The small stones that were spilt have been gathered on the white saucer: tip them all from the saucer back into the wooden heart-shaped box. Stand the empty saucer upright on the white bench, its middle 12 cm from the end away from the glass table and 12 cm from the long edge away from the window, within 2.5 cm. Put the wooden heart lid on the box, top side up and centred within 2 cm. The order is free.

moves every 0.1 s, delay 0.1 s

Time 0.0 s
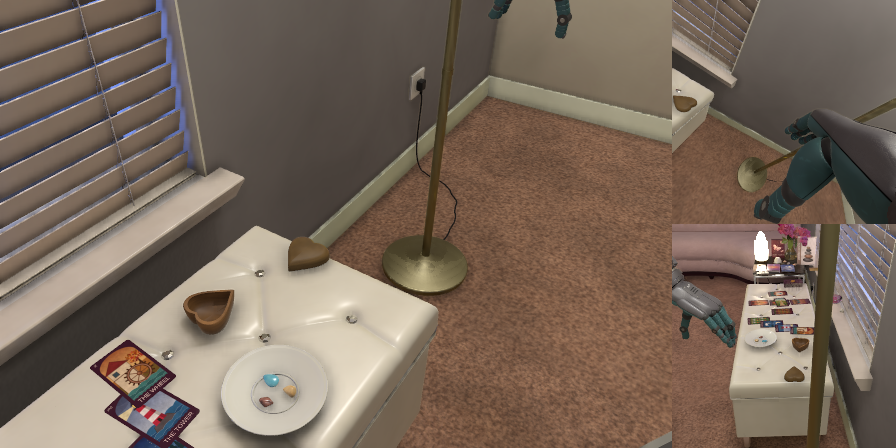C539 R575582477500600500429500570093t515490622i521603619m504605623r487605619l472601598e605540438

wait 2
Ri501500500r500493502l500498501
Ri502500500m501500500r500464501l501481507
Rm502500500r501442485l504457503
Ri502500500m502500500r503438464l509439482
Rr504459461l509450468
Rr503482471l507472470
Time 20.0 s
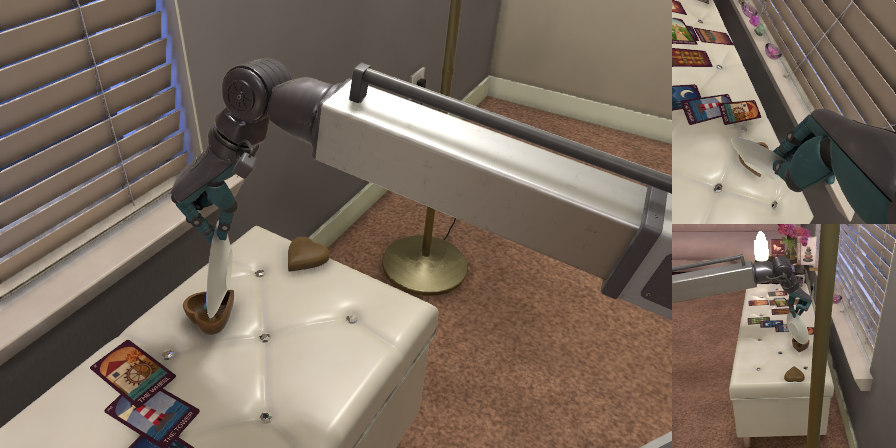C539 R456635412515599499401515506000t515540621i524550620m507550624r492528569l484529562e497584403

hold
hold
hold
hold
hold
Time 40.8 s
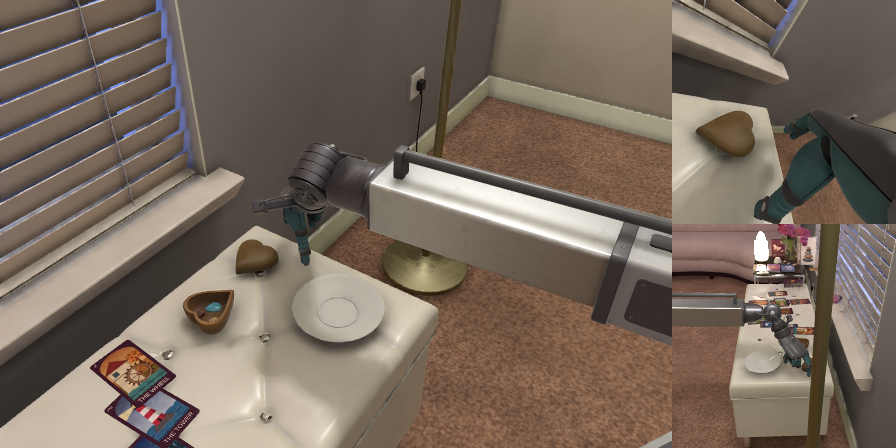C539 R480667448501600500473500596093t515490622i524604619m506605623r492531578l482532570e511615409

R465500498500487501500
R466500499500487501500
R474499499500490500500
R483499499500493500500
R492500499
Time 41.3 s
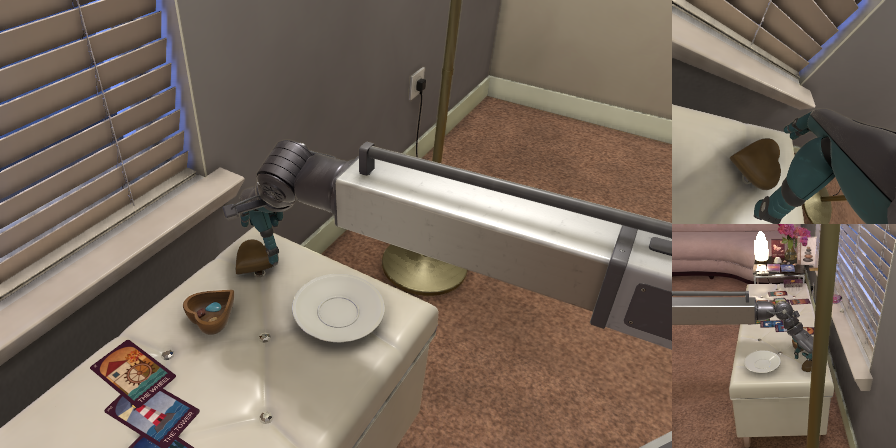C539 R464667448501600500453500588093t515490622i524604619m506605623r492531578l482532570e501615411

R498500500
hold
hold
hold
R500504501t500503500i500499501m500498500
R500509501t500506500i500496501m500495500
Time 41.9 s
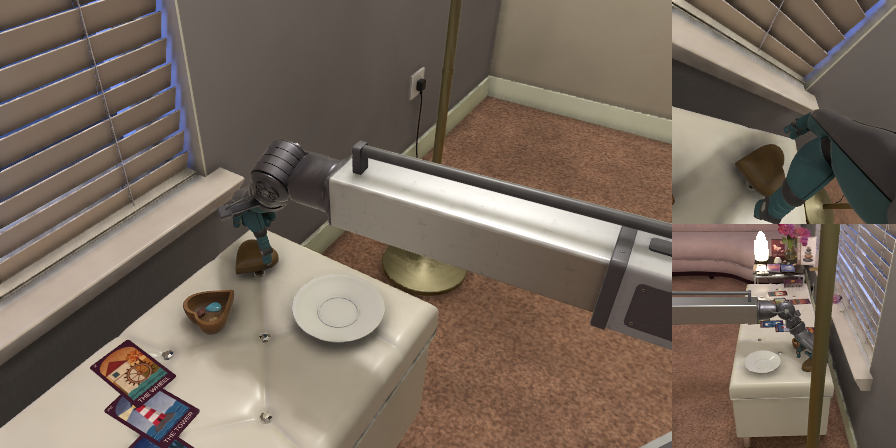C539 R463667448500600500452500588093t515490622i524604619m506605623r492531578l482532570e501616412

R501514500t500509500i500492502m500492500
R501516500499500501500t500510500i500490503m500490500
R500515500t500511500i500493502m500489500
R500511501t500511500i500494502m500489500
R500505500t500504500i500493501m500496500
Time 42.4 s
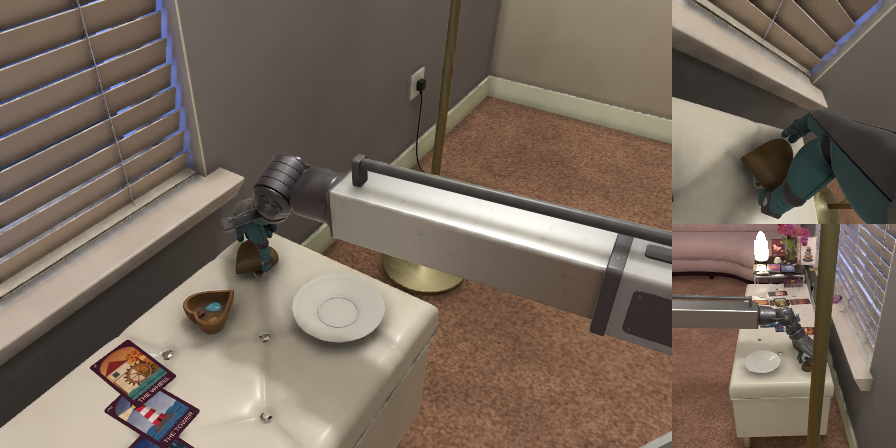C539 R463674447499600499452500588074t515503622i524593622m506592623r492531578l482532570e501622412

Rt500498500i500495501m500501500
Rt500505501i500498501m500496500
Rt501523499i499492501m500488499r500499497l501500498
Rt503539493i499484501m500480497r500499496l502499496
Rt503542491i499480501m499478497r500499496
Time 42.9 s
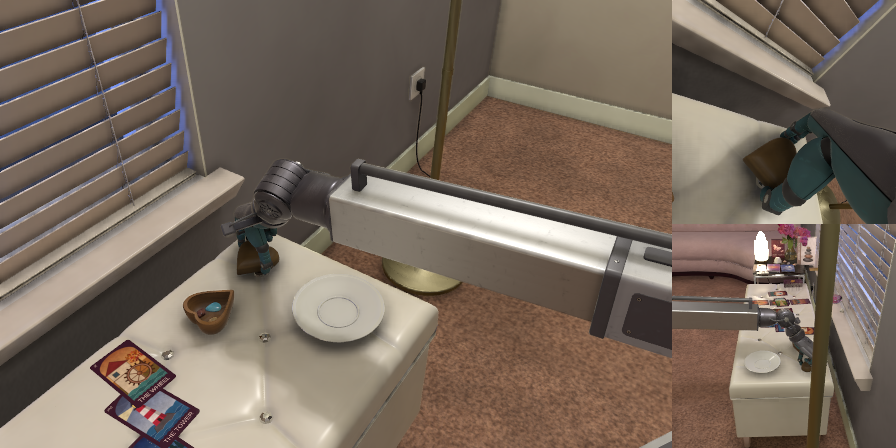C539 R463675447499600500452500588069t515506622i524590623m506590623r492531577l482532569e501623412

Rt503541490i499478501m499477496r500499496l502500496
Rm499476495r500499496l502500496
Rt503542489i498480500r500499496
R501499500500498500500t503542490m500478496r500499496l501499496
R503497499500493500500t502540491i499483501m500480497r500499496l500499496
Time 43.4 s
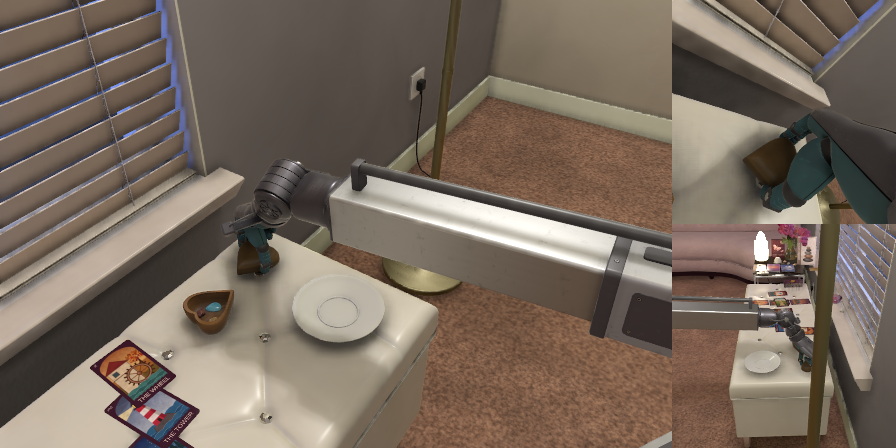C539 R463675447499600499451500587067t515506623i523588623m506588623r492529572l484531563e501622412

R505495499500488500500t502537492i499484500m500481497r500499496
R506495498500484500500t502534493i499486500m499483497r500499496l500500497
R507497497500481500500t502532494i499487501m499484498r500500496
R507498497500481500500t502530495i499488501m499485498
R507498497500481501500t502529495m500485498r500500497l500501499
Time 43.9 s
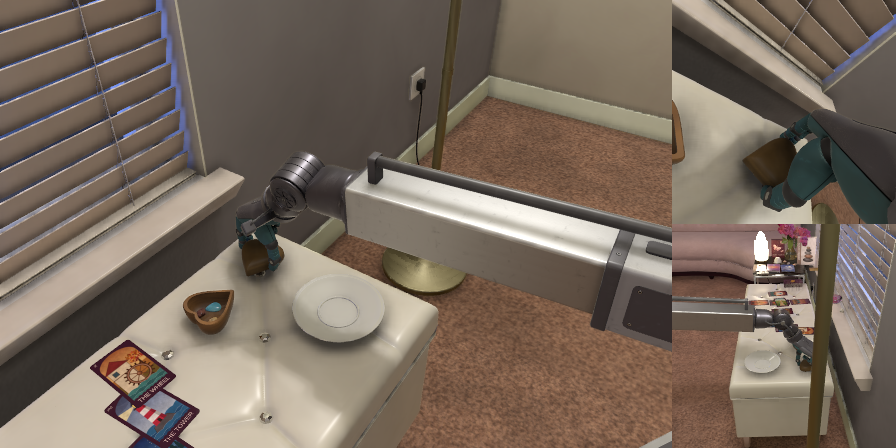C539 R466673446500600500430500571068t515506623i524588623m506588623r492528566l483530558e509621415

R507498496500481501500i499489501
R507499497500481500500t502528495m500486498r500500497
R506499497500481500500
R506499497500480500500t501529495i499488501m500485498r499501498
R507500496499480500500t501531495i499487501m500484498
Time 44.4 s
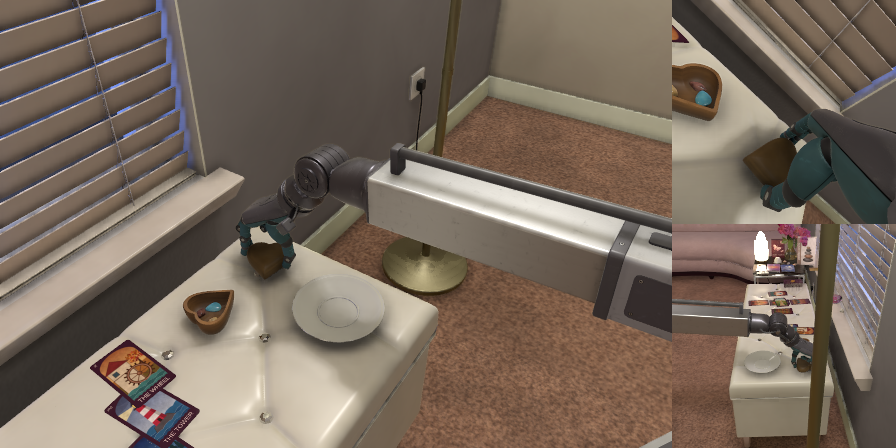C539 R469673444500600500409500543068t515506623i523588623m506589623r492528564l483531556e516621421

R506500495499481500500
R506500496500481500500
R506500497500481500500
R507501496500481500500
R506501495499481500500
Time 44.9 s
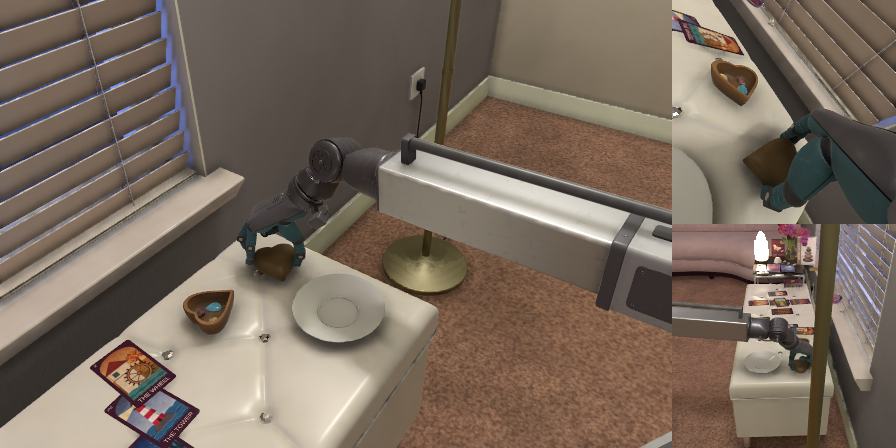C539 R472673441500600500400500508068t515506623i523588623m506589623r492529564l483531556e520621427

R506502496499481500500t502532494
R505503497500481500500
R503503498500485500500
R502503498500489500500
R501502499499494500500
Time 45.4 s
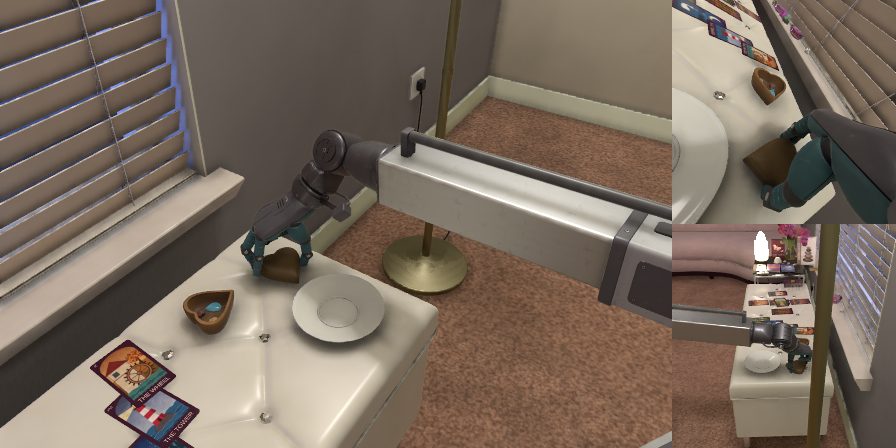C539 R474675439500600500403500476068t515506623i523588623m506589623r492529564l483531556e519622433

hold
hold
Rt501525497i500489501m500487499r500500499
R500499501t500509500i500496501m500496500
R500498500t500499500i500501500m500501500r499500500
R500498500r499500500
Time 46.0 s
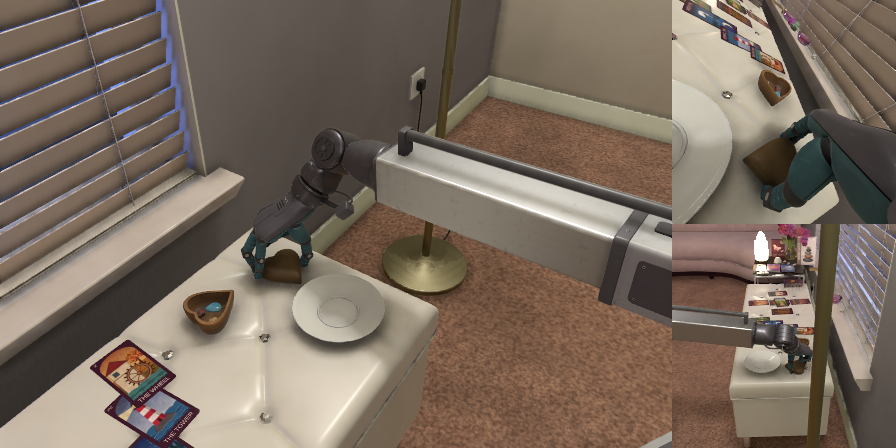C539 R475675439500600499404500473069t515505623i524588623m507589623r492529564l483531556e519622434

R500497500i500501500m500501500r500500499
R500495501t501500500i500501500m500501500r500500499
R500491501t500498500i500503499m500503500r500500501l500500501
R501486500500501500500t500493500i500507499m500506500r500500503l500499504
R501485500500504500500t500491500i500510498m500509500r500501506l500499507
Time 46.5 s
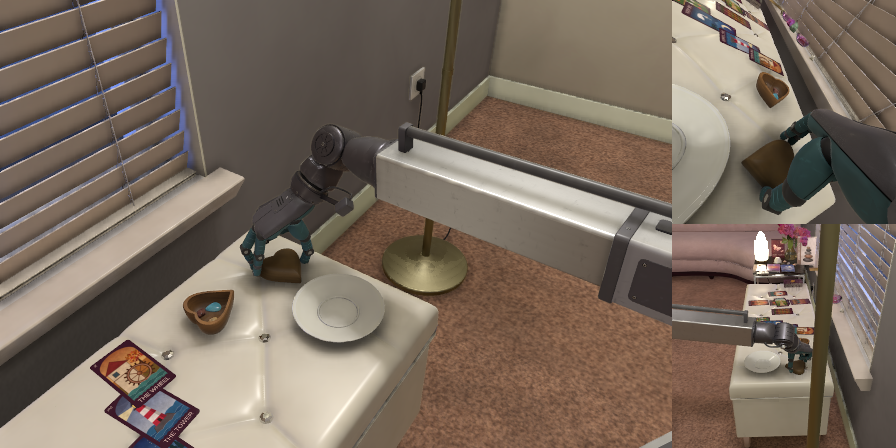C539 R474672439500600499404500473074t515502623i524591622m507592623r492528565l483531557e519619434

R501488500500508500500t500490499i500511497m500511500l500500506
R501493501500514500500t500492500m500509500r499503506l500501508
R501497501500517500500r499502505l500501506
R500499500500519500500t500498500r500502504l500501505
R500499500500519500500r500501503
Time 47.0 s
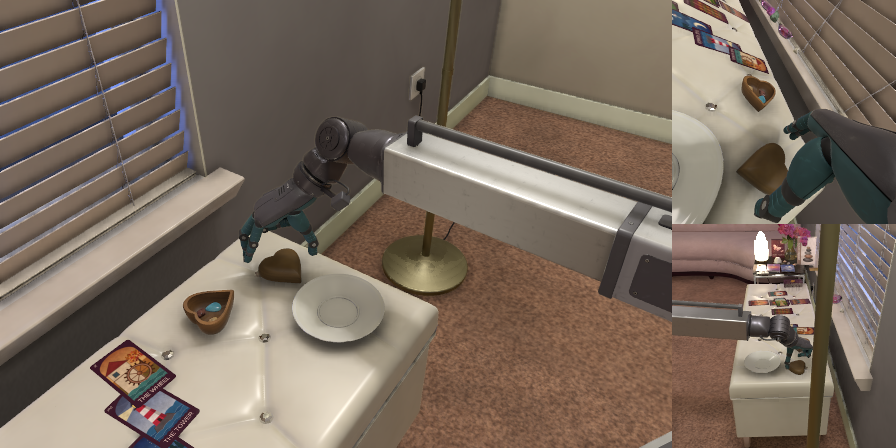C539 R475667439500600499400500495093t515490622i524603619m507605623r491531574l482531566e522616427

R501499501500519500500r500500502l500501502
R502500501500519500500l500501502
R501500500500519500500r500500501l500501502
R501500500501519500500r500500501
R501499501501519500500
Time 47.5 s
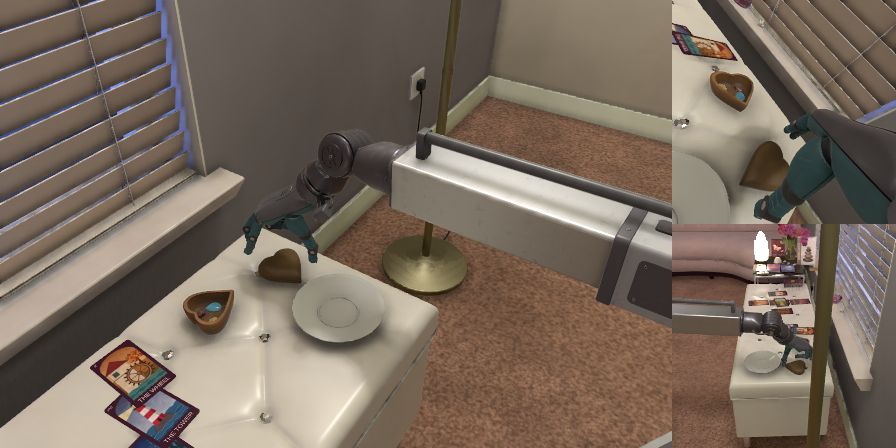C539 R475667439500600499405500531093t515490622i524603619m507605623r491532577l482532569e522616418

R501499501500519500500l500500501
R500499500500519500500
R500500500500519500500
R501500501500519500500l501500501
R501500501500519500500
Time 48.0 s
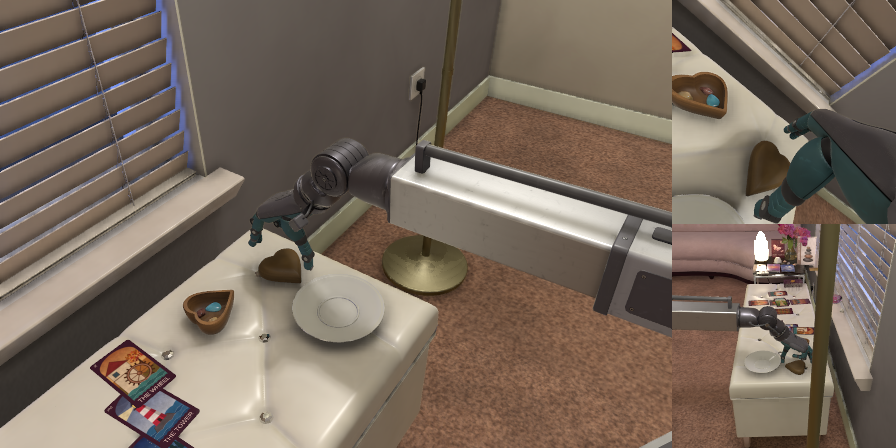C539 R476667440499600500421500562093t515490622i524603619m507605623r491532578l482532570e520616410

R501499501500519499500
R501499501500519499500
R501500500500519500500
R501500500500519500500
R501500501500519500500
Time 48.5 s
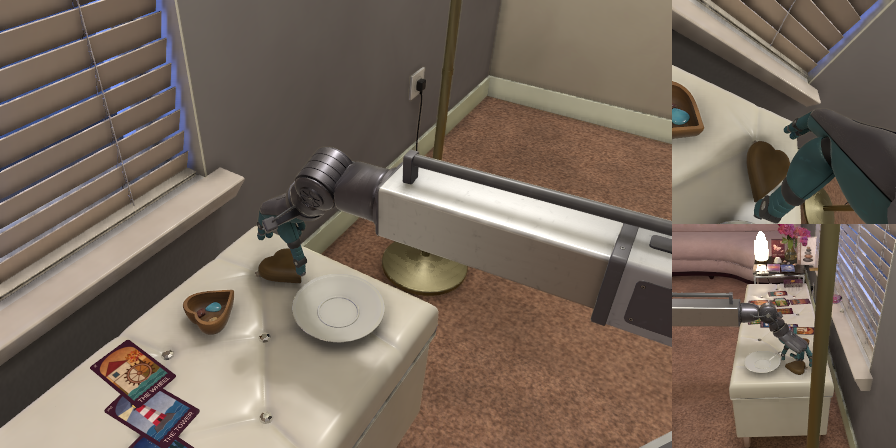C539 R476667440499600500448500585093t515490622i524603619m507605623r491532579l482532570e514615404

R500499501500519500500
R501500500500519499500
R501500500500519499500
R501500500500519500500
R500499501500519500500
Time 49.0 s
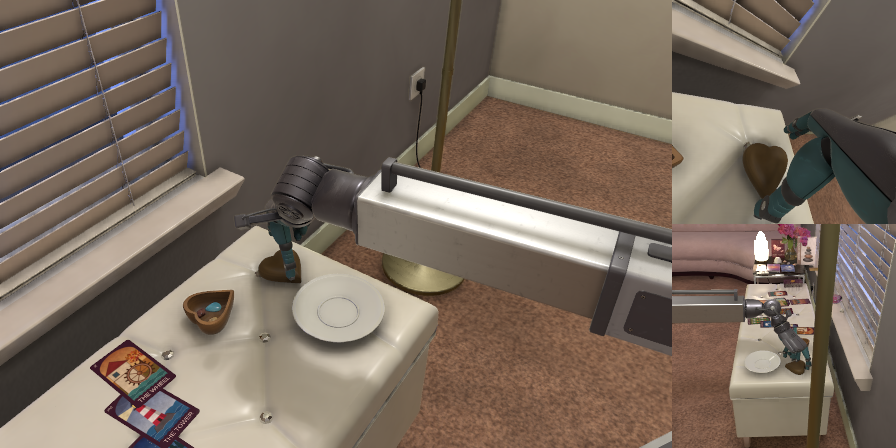C539 R476667440499600500481500598093t515490622i524603619m507605623r491532579l482532570e506615401

R501499501500518500500
R501500501500517500500
R501500501500514499500
R500500500499509499500
R500499500499504500500
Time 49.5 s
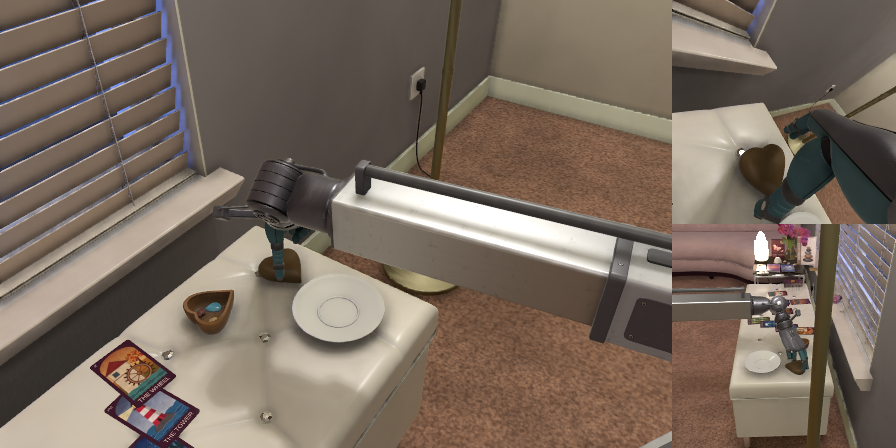C539 R477667440500600500511500599093t515490622i524603619m507605623r491532579l482532570e499615400

R500500500500501500500
R500500501
hold
hold
hold
R500504501t500503500i500497501m500497500
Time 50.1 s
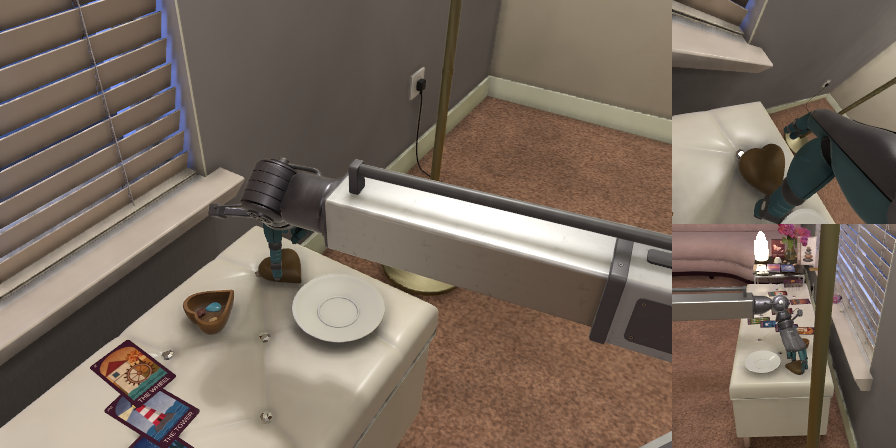C539 R477667440500600500513500599093t515490622i524603619m507605623r491532579l482532570e499615400

R500509501t500507500i500494502m500493500
R500513501t500510500i500491503m500490500
R500515501t500511500i500490503m500489500
R500515501t500511500i500489502m500489500
R500512500t500511500i500489501m500489500
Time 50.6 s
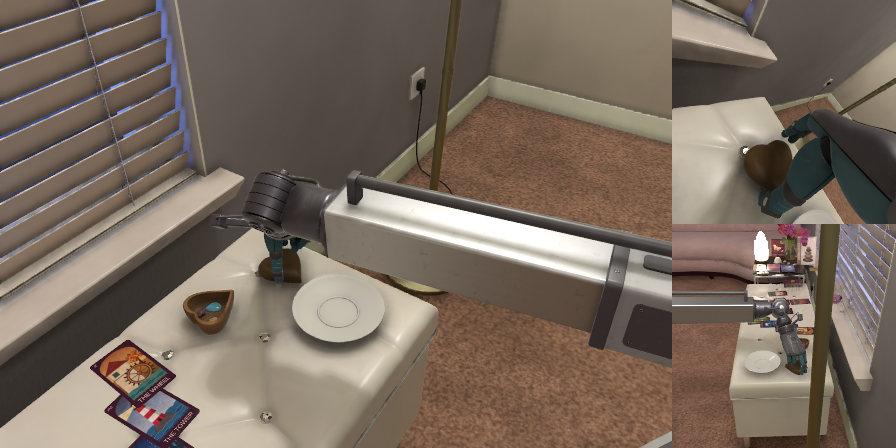C539 R477674441500600500513500599074t515503622i524591622m507592623r491532579l482532570e499621401

R500506500t500505500i500497501m500498500r500499499
Rt501517499i499493501m500493499r500499496l501500498
Rt502533495i498485501m499486498l501499496
Rt503540491i498479500m499480496r500499496
Rr500499496l502499496
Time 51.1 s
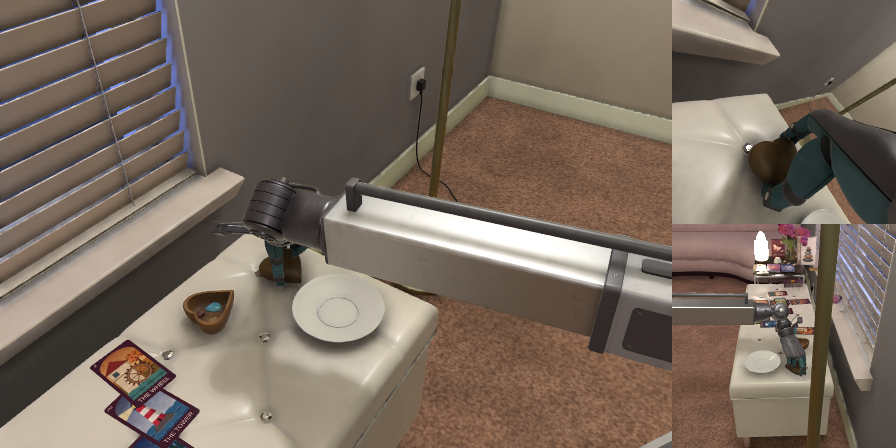C539 R477675440500600500513500599065t515508622i524588623m505588623r491531575l483531567e499622400

Rt503540490i498477500m500478496r500499496l502500496
Rr500499496l501500496
Rr500499496l501499496
Rt502538491i498479500m501480497r500499496l500499496
Rt502537491i498480500r500499496
R501498501t502536492m501481497r500499496l500500498
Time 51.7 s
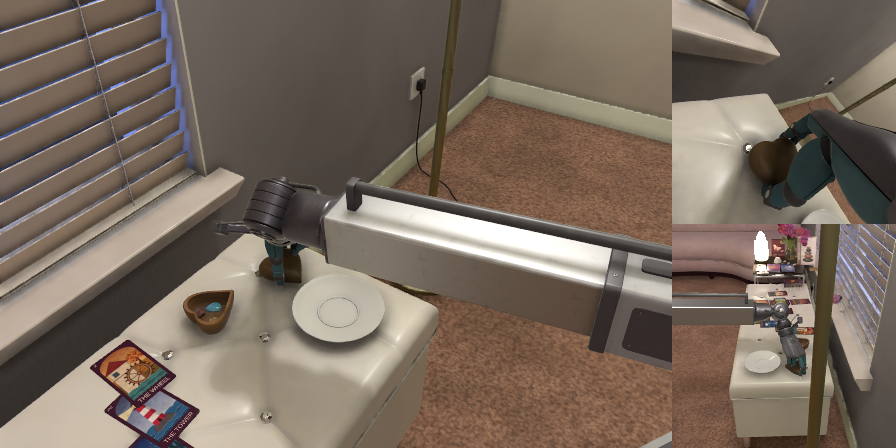C539 R477675440500600500513500599065t515508623i524588623m506588623r492529570l483530560e499622401

R501493501t501535492i498481500m500482497r500499496l500501498
R500483500t501533493i498483500r500500496
R500475500t502532493m500483497
R500477500t502530494i498484500m501484498r500500497
R500483501t502529494i498485500m501485498r500500497l501500500
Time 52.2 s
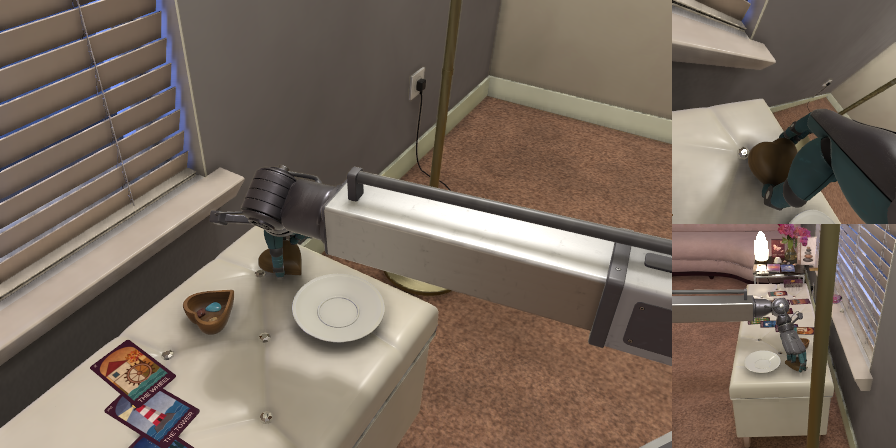C539 R477667440500600500513500599065t515508623i524587623m506588623r492528565l483531557e499615400

R500491501t502528495i498486500m501486498
Rt502526495r500501498
Rt502525496i498487501
Rt502524496m500487499
R500499500
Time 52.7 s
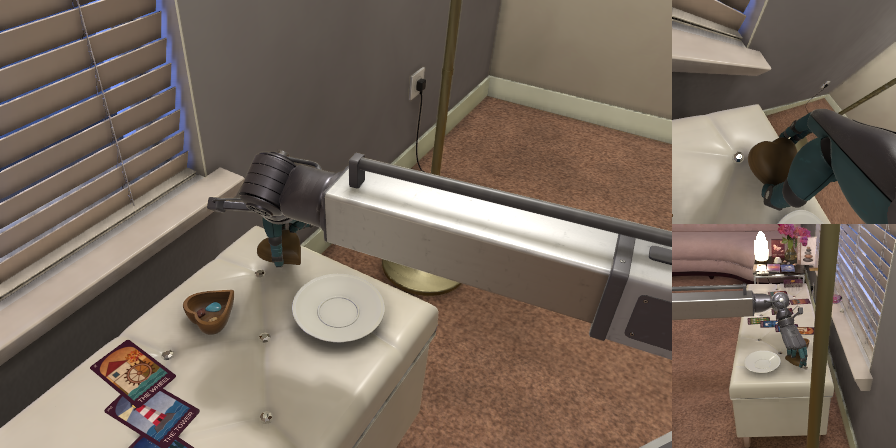C539 R477664441500600500513500599066t515508622i524588623m506589623r492529564l483531556e499613401

R499499498500497500500t501529494i498484500m500484498
R496499496500493500500t502534493i498482500m500482497
R493500493500488500500t502535492i498481500m500481497
R491500491500484500500
R489499489499482500500t502533493i498482500m501482497
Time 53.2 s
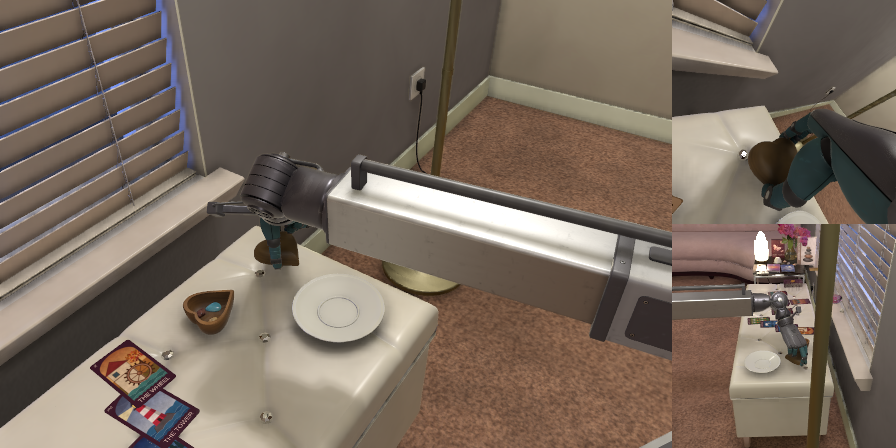C539 R474664438500600500500500600065t515508622i524587623m506588623r492529564l483531556e500613398

R489499489499482500500t502532493i498483500m501483497
R489499489500482501500t502531494
R489500489500481501500t502530494i497484500m500484498
R489500489500481500500t502529495
R489499490500481500500t501528495i497485500m500485498
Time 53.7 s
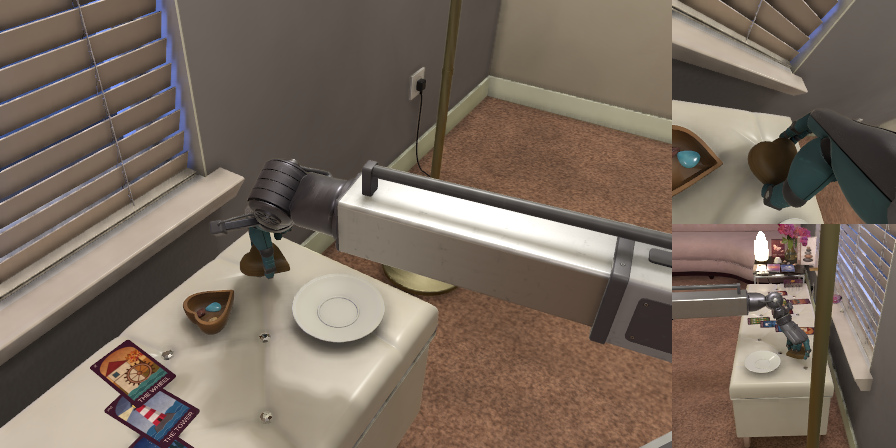C539 R468664432500600500466500594065t515508622i524587623m506588623r492529564l483531556e503613396

R489499489499481501500t501527495i498486500m501486498
R489499489499482501500
R489499489500482501500t501526496
R489499489500482501500
R489500489499481500500t501525496i498486501m501486499
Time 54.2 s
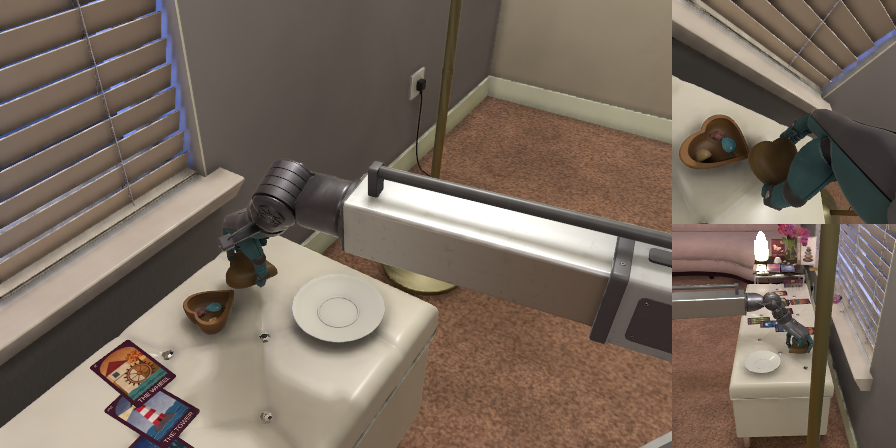C539 R462664426500600500436500577065t515508622i524588623m506588623r492529564l483531556e504613395

R489500490499481500500t501525496i498487501m501487499
R489499490499481501500
R489499489499482501500t501529495i498484501m501484498
R489499489500482500500t502534493i498481500m500481497
R488499489500481500500t502537492i498480500m500480497
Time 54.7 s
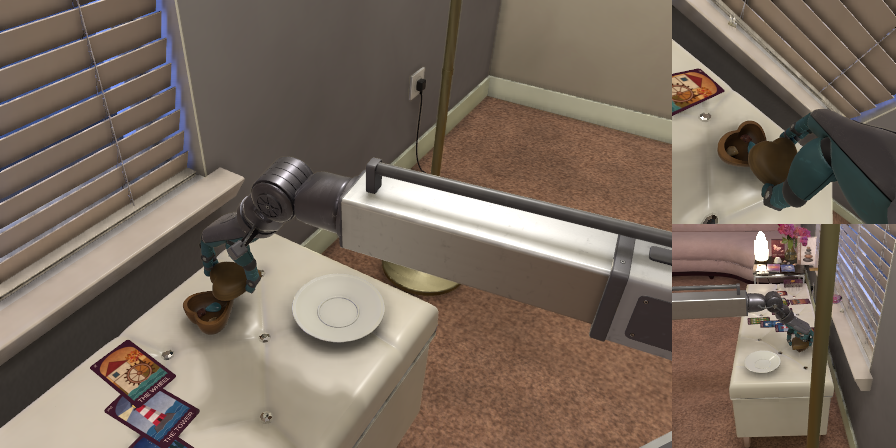C539 R455664420500600499413501550065t515508622i524587623m506588623r492529564l483531556e503613398

R489499489499481501500t503538491i497480500m500480496
R489500489499481501500t503537492
R489500490500483500500t502536492i497481500m501481497
R490501491500485500500t502535492i498482500m501482497
R494502493499489500500t502533493i498483500m501483497
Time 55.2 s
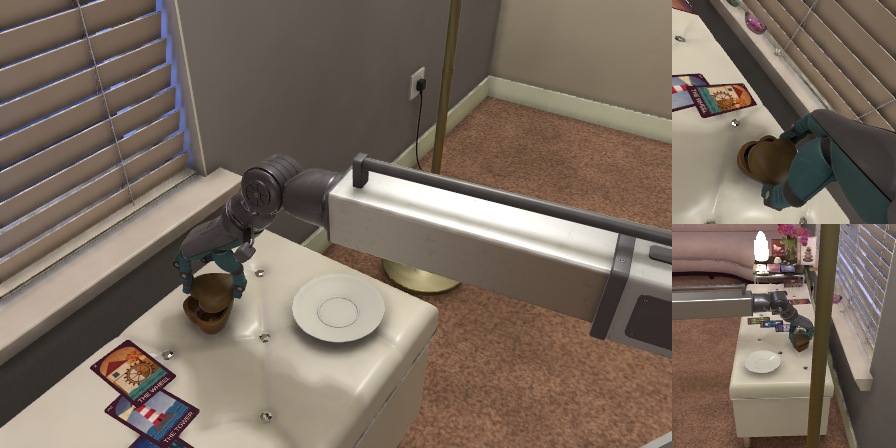C539 R449664414501600500402501519065t515507622i524587623m506588623r492529564l483531556e498613401

R497503496499493500500t502532493i498484500m501484497
Rt502531494m500484498
Rt502530494i497484500m500484498
Rt502529495i497484500m500485498
Rt502528495i497485500m501485498
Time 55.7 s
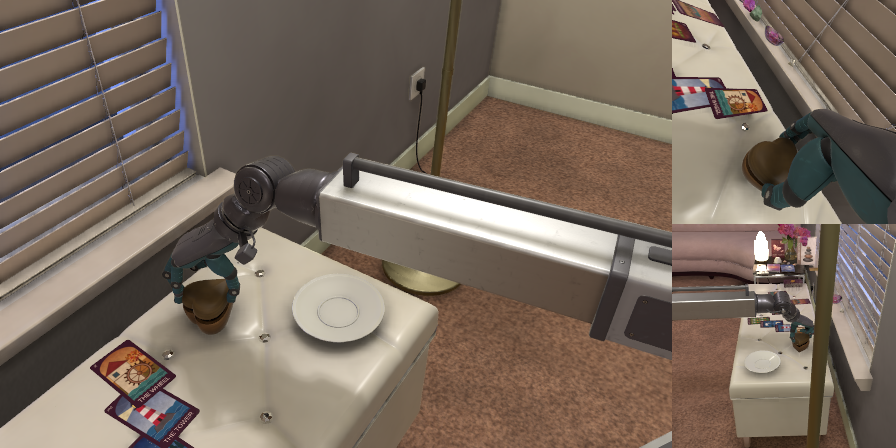C539 R448665412501600499400501510065t515508622i524588623m506588623r492529564l483531556e497614402

Rt502527495
hold
Rt501526496i498486501m501486499
hold
Rt501525496
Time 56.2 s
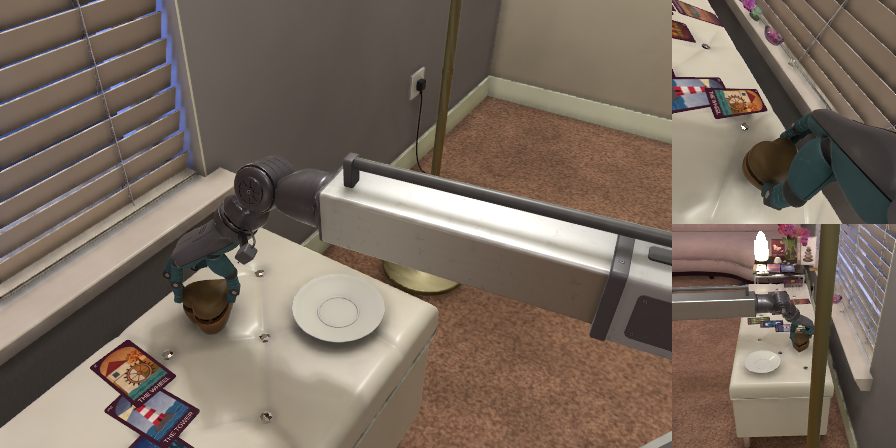C539 R448665412501600499401501510066t515508622i524588623m506589623r492529564l483531556e497614402

Rt501530494i498483500m501483497
Rt502536492i498482500m501482497
Rt502537492
Rt502536492
R500502501502500500500t502535492
R500504501t502534493i497483500m500483497
R500505500t502532493i497484500m501484497
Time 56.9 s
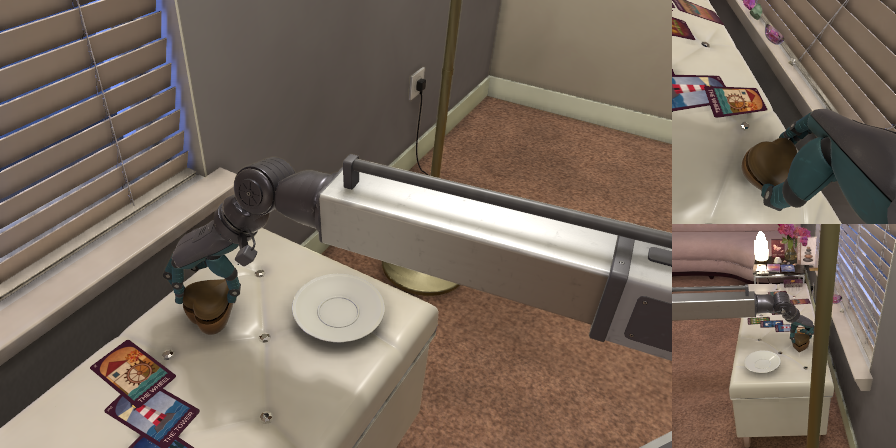C539 R448666413501600501401501510065t515508622i524587623m506588623r492529564l483531556e497615401

R500505500501500500500
R500504500t502530494i498484500m501484498
R500502501t501529495m501484498
Rt501528495i498485500m501485498
Rt501525496i497486500m501486498
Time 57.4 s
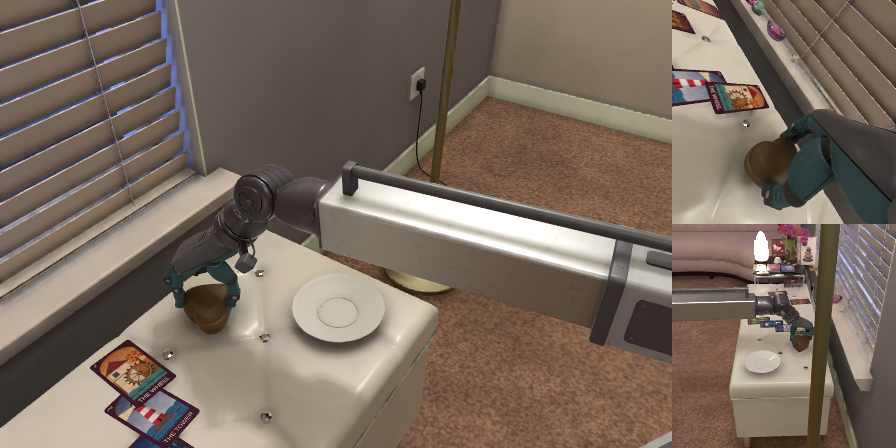C539 R447668413501600502401501510065t515508622i524588623m507589623r492529564l483531556e497616401

Rt501524496
hold
Rt501513499i499493501m500493500r500500499
Rt500501500i501500500m500501500r500500499
Rt500499500i500501500r499500500
Rr499500500
Ri499501500m500501500r500500499
Rt500499500i500501500r500500499
Rt500496500i500504499m500505500r501500500l500500501
Rt500491500i500506499m500508500r500500503l500500502
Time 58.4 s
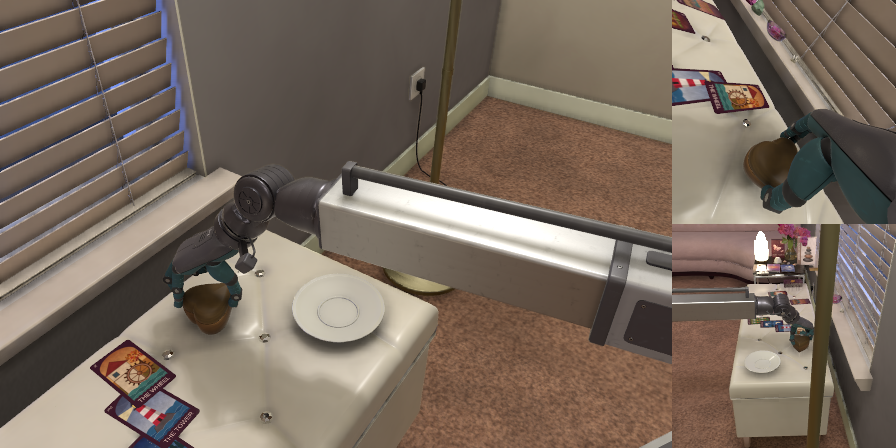C539 R447668413501600502401501510071t515505622i524591623m506591623r492529565l483531556e497616401

Rt500490500i500508498m500510500r499501509l499500508
Rt500494500m500506500l500499509
Rm500502500r499501506l499501509
Rr500501503
R500497500r500501503l500502504
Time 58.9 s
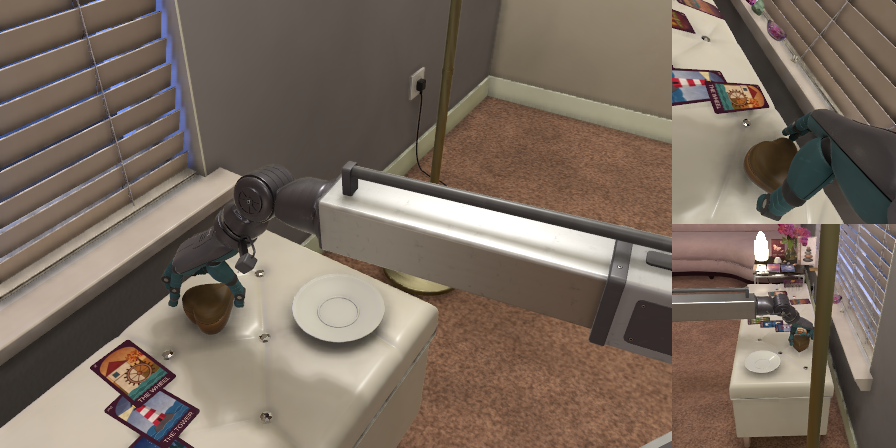C539 R447668413501600502401501510089t515495622i524599621m506600623r491530574l482531566e497616401

R500492500r500501503
R502483500l500501502
R504474499500501500500l500501502
R507466496500503501500
R510461493499504501500
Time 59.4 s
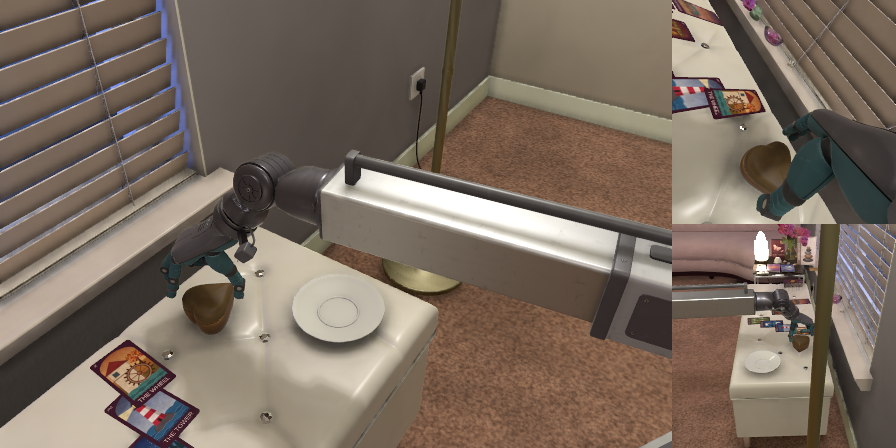C539 R448660412501600502401501511089t515495622i524599621m506600623r492531578l482532569e499607399

R511465493499504500500l500500501
R509474495500504500500
R506484497
hold
hold
